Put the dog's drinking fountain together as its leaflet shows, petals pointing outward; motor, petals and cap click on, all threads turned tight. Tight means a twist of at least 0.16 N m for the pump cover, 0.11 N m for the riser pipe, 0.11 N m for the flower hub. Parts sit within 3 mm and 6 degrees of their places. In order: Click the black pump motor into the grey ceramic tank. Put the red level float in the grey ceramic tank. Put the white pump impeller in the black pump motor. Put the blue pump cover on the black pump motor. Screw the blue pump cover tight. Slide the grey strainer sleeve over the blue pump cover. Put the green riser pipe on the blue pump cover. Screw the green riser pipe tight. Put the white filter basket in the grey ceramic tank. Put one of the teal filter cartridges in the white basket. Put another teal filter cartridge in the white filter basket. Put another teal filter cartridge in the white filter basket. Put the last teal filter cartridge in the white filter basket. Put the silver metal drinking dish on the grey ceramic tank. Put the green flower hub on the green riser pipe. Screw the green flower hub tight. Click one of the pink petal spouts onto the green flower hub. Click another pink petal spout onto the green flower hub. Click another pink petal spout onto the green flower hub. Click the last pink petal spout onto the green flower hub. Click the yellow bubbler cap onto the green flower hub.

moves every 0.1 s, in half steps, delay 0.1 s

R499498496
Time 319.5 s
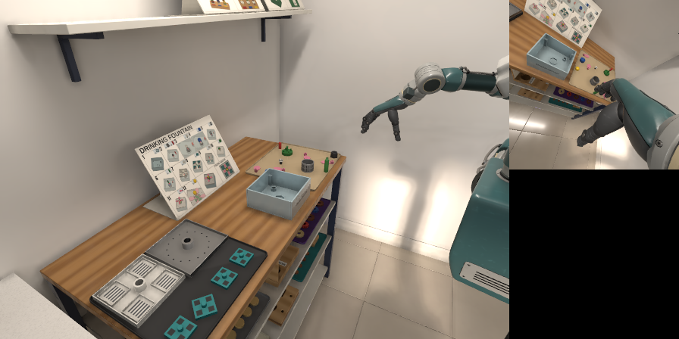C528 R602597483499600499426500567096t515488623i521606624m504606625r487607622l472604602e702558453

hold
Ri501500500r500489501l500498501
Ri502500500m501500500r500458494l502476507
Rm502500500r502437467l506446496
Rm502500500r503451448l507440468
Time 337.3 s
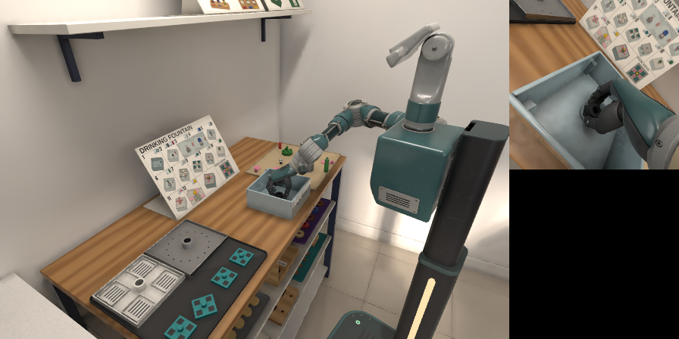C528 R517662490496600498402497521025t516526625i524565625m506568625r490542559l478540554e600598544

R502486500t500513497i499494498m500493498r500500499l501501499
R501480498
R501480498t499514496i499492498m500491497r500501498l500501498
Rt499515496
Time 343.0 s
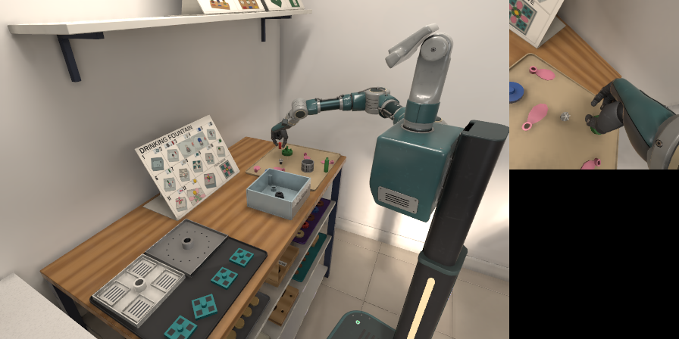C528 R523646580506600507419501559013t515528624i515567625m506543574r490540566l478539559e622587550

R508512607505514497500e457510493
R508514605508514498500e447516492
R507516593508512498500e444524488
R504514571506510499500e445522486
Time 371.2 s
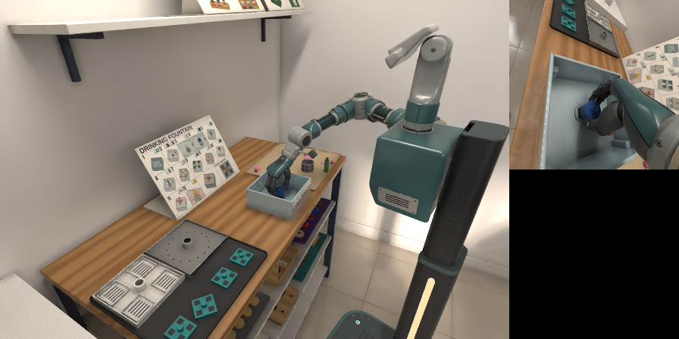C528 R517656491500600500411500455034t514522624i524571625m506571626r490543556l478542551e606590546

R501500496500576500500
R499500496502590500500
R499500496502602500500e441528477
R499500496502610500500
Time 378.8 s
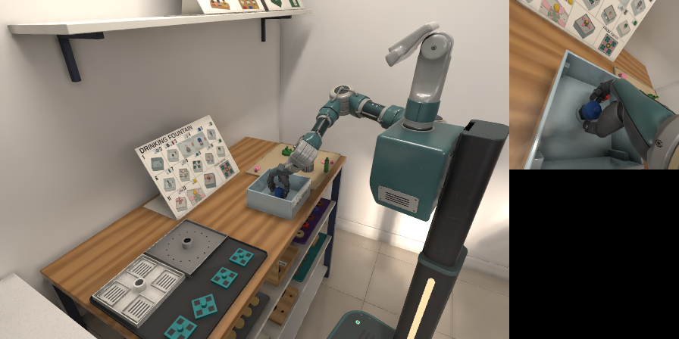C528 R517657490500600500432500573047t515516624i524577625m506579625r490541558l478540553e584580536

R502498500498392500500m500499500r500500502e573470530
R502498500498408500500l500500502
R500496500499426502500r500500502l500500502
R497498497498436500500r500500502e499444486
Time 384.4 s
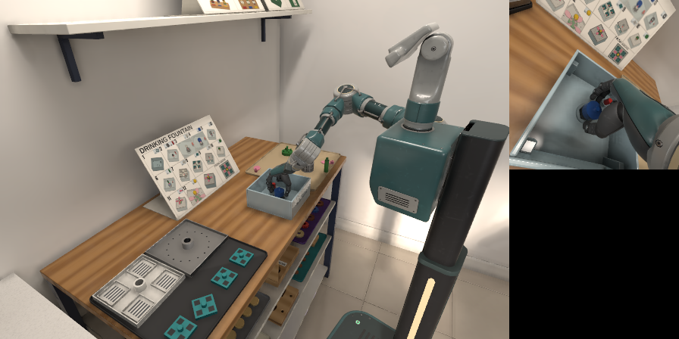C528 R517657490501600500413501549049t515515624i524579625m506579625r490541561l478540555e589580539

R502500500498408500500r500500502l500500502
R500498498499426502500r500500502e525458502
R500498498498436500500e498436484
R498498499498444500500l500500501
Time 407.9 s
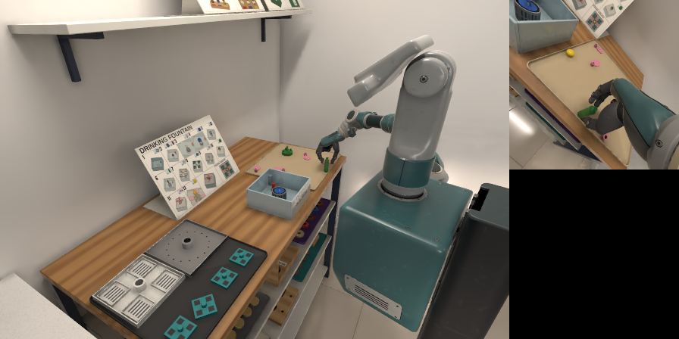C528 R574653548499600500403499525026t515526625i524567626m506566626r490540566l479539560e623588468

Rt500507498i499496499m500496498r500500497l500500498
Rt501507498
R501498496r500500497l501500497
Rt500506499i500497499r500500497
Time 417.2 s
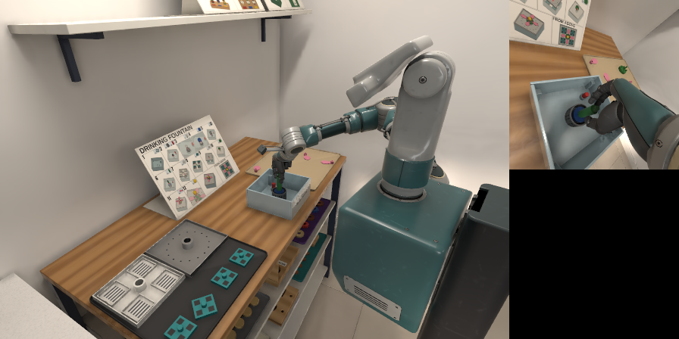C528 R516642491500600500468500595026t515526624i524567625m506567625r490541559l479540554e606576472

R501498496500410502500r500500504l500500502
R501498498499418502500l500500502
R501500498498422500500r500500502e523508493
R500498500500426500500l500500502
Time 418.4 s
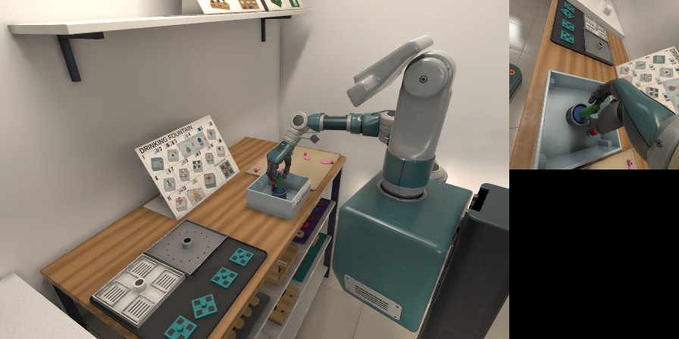C528 R516642491500600500421500438025t515527624i524566625m506566625r490540566l478539560e607587473

R500498498500452500500t501510497i499496498m500496498r500500497l501500498
R501498498500486498500t501517494i499494497m500494497
Rt501518494i499492498m500493497r500500497l501500497
R501500496501520498500i499492498r500500497
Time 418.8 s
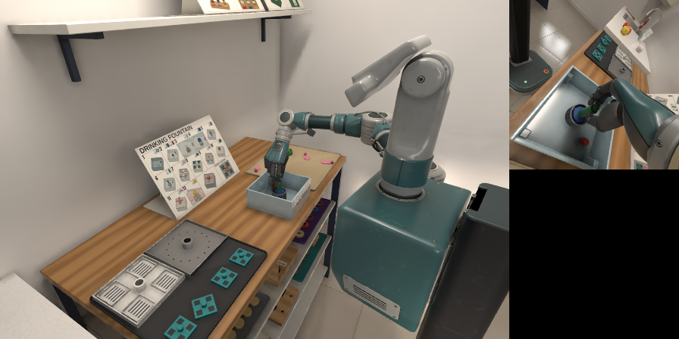C528 R516642491499600499453499412013t516533623i524562624m506561624r490540564l479539558e595588475

R501500496502562500500i498492498m499492497r500500497l501500497
R503500495502594500500r500500497e589492484
R503500495500606500500r500500497l500500498
R499500496500602500500l500500498
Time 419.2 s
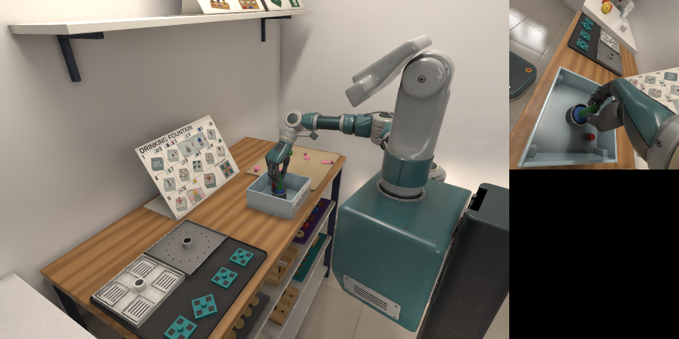C528 R516642491500600500423500436012t515534623i523561625m506561624r490540561l479539555e606588474

R499500496500592502500r500501497l500501498
R499500496502582501500
R499500496502578500500e526490490
R499500496500576500500r499501499l500501499
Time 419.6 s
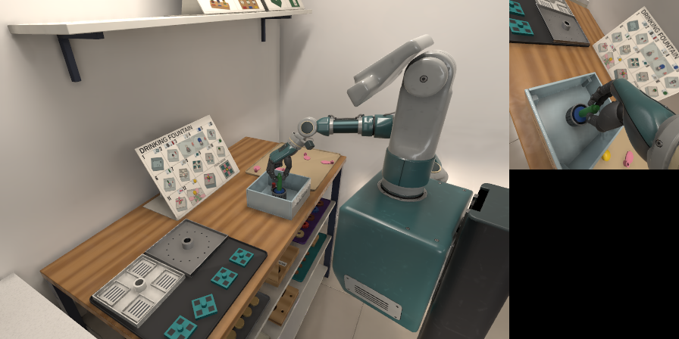C528 R516642491500600500400500498012t515534623i523561625m505561624r490541557l479540552e619586470

R499500496500576500500
R499500496500582500500
R499500496502588500500i499492497r500502499l500501499
R499500496502594500500
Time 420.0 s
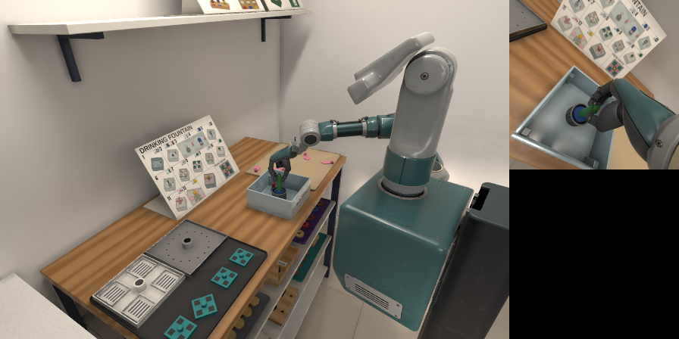C528 R516642491500600499411500545012t515534623i523561625m505560624r490542557l478541552e620585469

R498500499500600500500e433486520
R498500499500606500500
R500500498500610498500
R500500498500612498500
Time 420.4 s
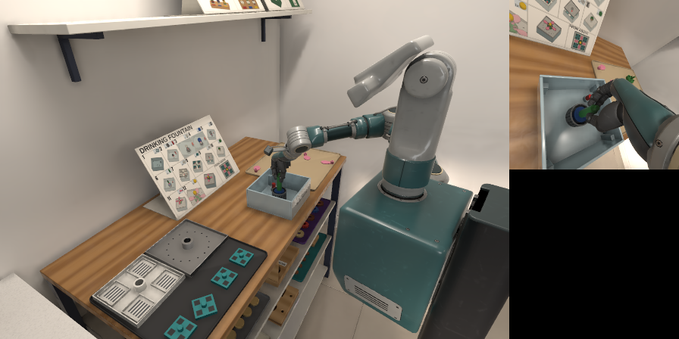C528 R516642491498600500470500595012t515534623i523560624m505560624r490543556l478542551e607583473

R500500498500612498500e396498510
R500500498500598498500
R500498498500558498500
R501498498500520498500
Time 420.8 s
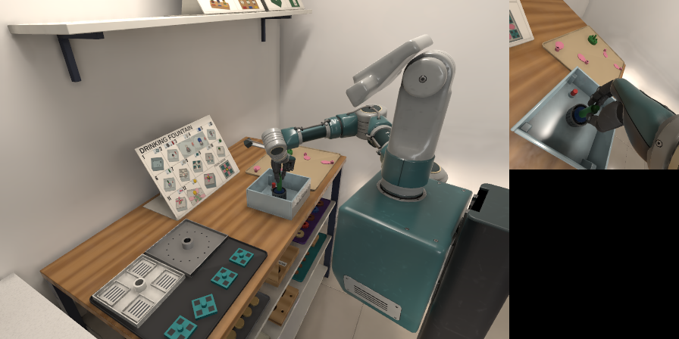C528 R516642491498600500545500589012t515533624i523560624m505560624r490543556l478542551e587583475

hold
hold
R500498498500504498500t502511497i499495499m500496499
R500498498500508498500t500503500i500499500m500499500
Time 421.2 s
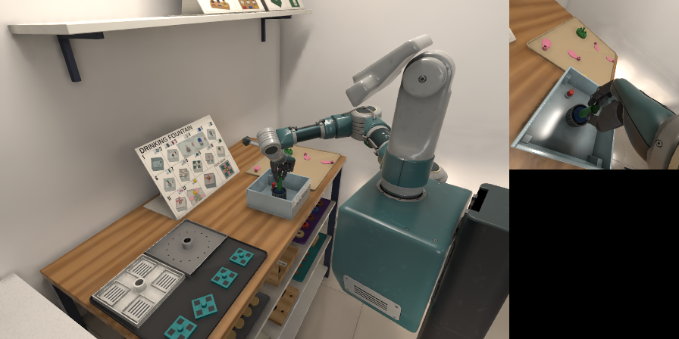C528 R516642491499600501553500585012t515533624i523560624m505560624r490543556l478542551e585583475

Rt500499500i500501500m500501500
R501498498498494500500t500499500i500502500m500501500
R501498498498456500500t500499500i500502500m500502500e537492500
R501498496500414500500t500498500i500503500m500503500
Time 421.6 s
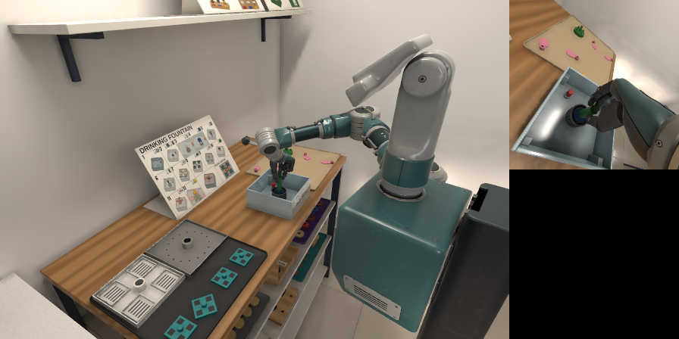C528 R516642491499600501555500583015t515531624i523561625m505561624r490543556l478542551e585583475

R503500495500394500500i500502500
R503500495500388500500t500498499e606508488
R501498496500388500500t500498500i500501500m500502500r500498503l500499503
R501498494500390500500i500502500r500497504
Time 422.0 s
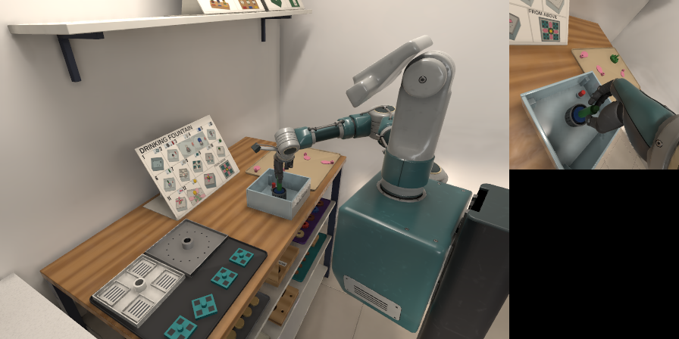C528 R516642491500600499488500599021t515529624i523564625m505564624r490543556l478542551e602583474

R501498496500396502500m501502501r500498507l501498506
R500498498500404502500t501499501i500502501l500499503e561508480
R500498498500412502500t501499500r500499503l500500503
R500498498500418502500m500501500r500500502l500500502
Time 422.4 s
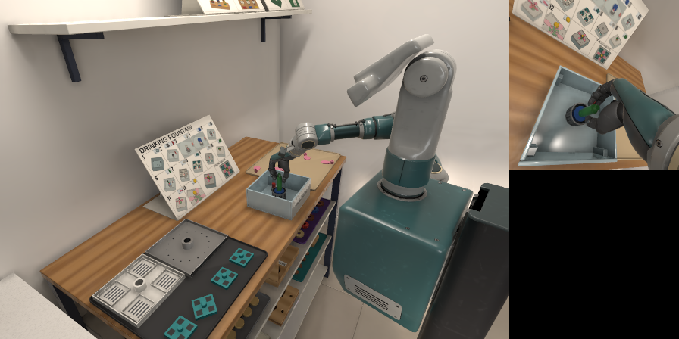C528 R516642491500600500429500570024t514527624i523566625m506566625r490540562l478540556e618585470

R501498498499422502500r500500502
R502498500499424502500r500500502
R500498500500422502500l501500501
R498498499500420500500
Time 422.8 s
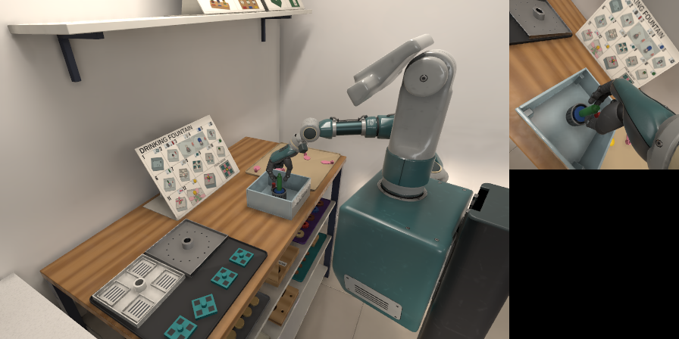C528 R516642491500600500401500511026t515526624i523567626m506567625r490540565l478540558e620586469

R500498498500410500500
R500500498500398500500t500501500i500497500m500498500l500499501
R500500498500390500500t500506500i500494500m500493500
R499498496500390500500t500510500i500494500m500495500
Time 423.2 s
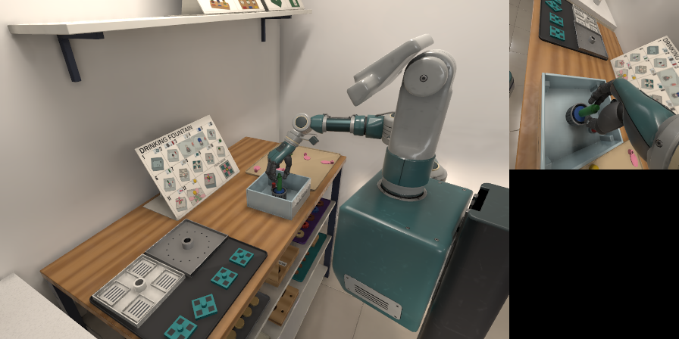C528 R516642491500600500414500449025t515526624i523566626m506567625r490540566l479540559e610589473

R499498496500424500500t500504500i500494500m500495500
R501498496500468498500t500499500i500498499
Rt500506498i500496498m500497499l500500499
R503500497502502500500t500514496i499494498m500495498r500500497l501500497
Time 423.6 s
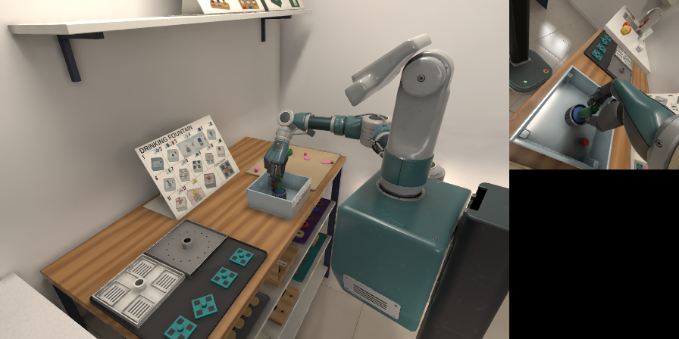C528 R516642491499600499453499412015t516531625i524561626m506561625r490540566l478539560e596590475

R501500498502536500500i499494498m500495497
R501500498500578500500t501513496i499493498m500494497r500500497l501501497
R503500495500604500500t501514496m500493497r500500497l501501497
R501500496500610500500t502515495i498492498m499492497r500500497
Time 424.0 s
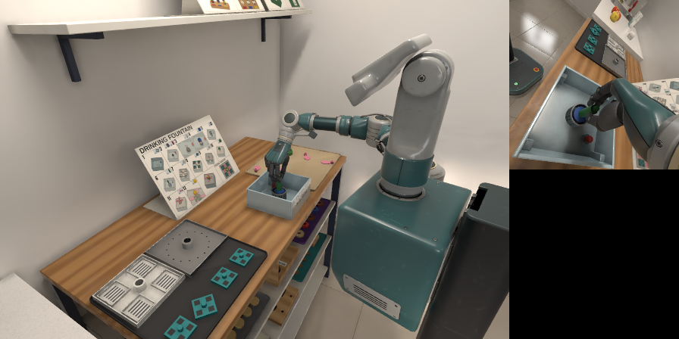C528 R516642491500600500431500427013t515533624i524560625m506561625r490540563l479539556e603591474

R499500496500602500500t503517494i498491497m499491496r500500497l500500498
R499500496500590502500t503519494m499490496r500501497l500500498
R499500496500582502500i498490497l500500498
R501500496500580502500r500501498l500501498e522490489
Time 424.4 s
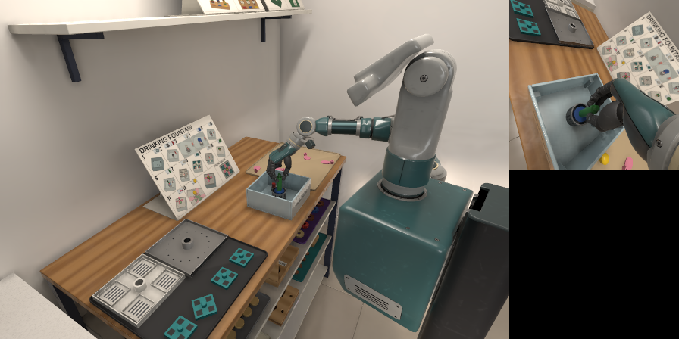C528 R516642491500600499400500492012t514533624i524559625m506560625r490540559l479540553e618590470

R499500496502580500500t504518493
R499500496502582500500
R499500496500586500500r499501499l500501499
R499500496500590500500
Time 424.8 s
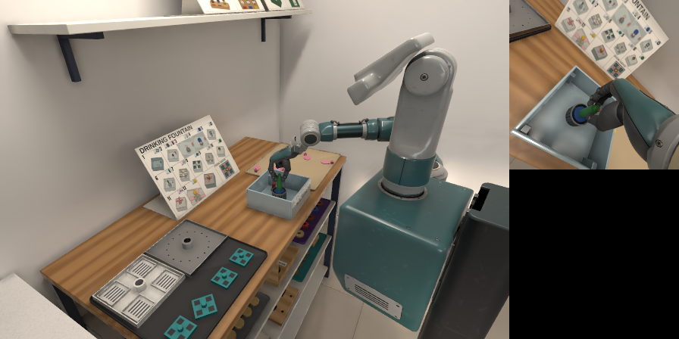C528 R516642491500600500409500542012t515534624i524560626m506560625r490541557l478541552e620588469

R500500498500598500500
R500500498500606500500r500502499
R498500499500610498500
R498500499500612498500
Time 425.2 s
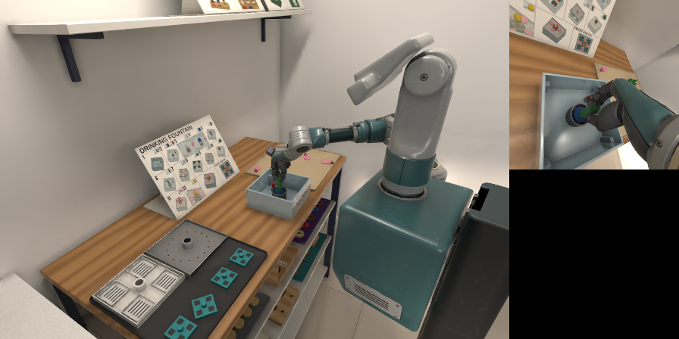C528 R516642491498600500465500594012t516533624i524560626m506560625r490542556l478542551e610589473

R500500498500612498500
R500500498500606498500
R499500496500570498500
R501498496500528498500
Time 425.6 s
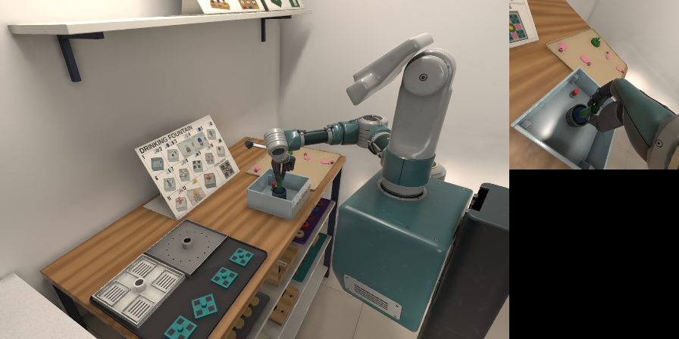C528 R516642491498600500542500591012t515533624i523559626m506559625r490543556l478542551e589591475

hold
Re492450500
hold
hold
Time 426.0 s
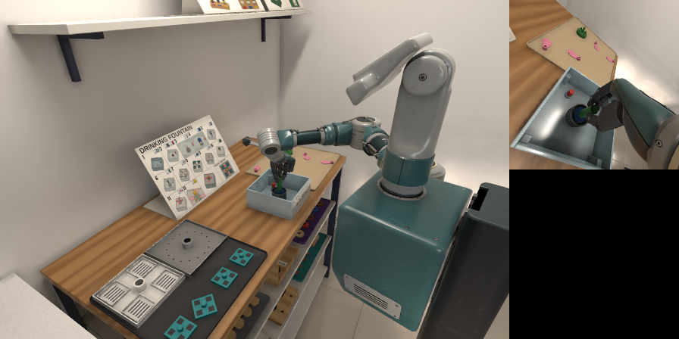C528 R516642491499600501553500585012t516533624i523559626m506559625r490543556l478542551e586592475

Re494452499
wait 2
R501498496500504500500t501511497i499495498m500496498
R499498496500508500500t500501500i500499500m500499500e492494500
Rt500499500i500501500m500501500e492492500
R499498496500496500500t500499500i500501500m500501500
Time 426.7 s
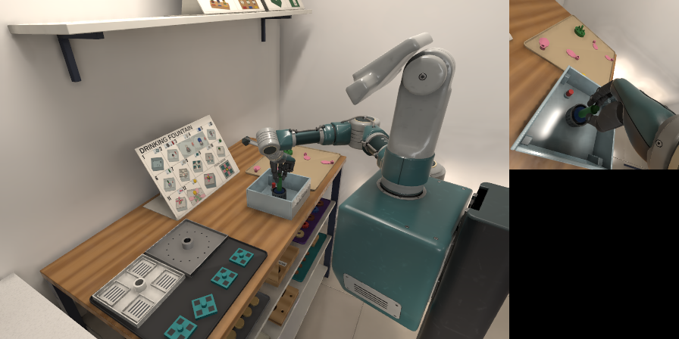C528 R516642491499600500555500583013t515532624i524560626m506560625r490543556l478542551e585592475

R501498496500456500500t500498500i500502500m500502500e537484502
R501498496500414500500t500498500i500502500m500502500
R503498495500394500500t500496500i500507500m500506500r500499502l500499501
R503500495500390500500i500506500m500505500r500498506l501498506
